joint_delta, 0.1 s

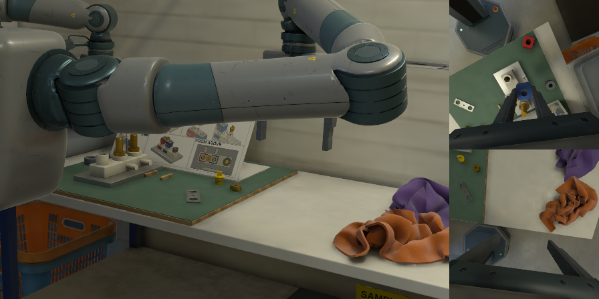R joints 115 78 -91 124 -72 107 -131, 417 -434 220, 0 0 -100, 0 -100 0, 128. L joints 111 37 -104 108 -75 84 48, 570 175 155, -1 0 -100, 33 95 0, 38. Torso joints 546. Base. Camera -775 -968 495, 84 49 -23, 51 -86 4

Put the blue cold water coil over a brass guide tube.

R501500501501501500501500 L499444494451510487655490 B500500500
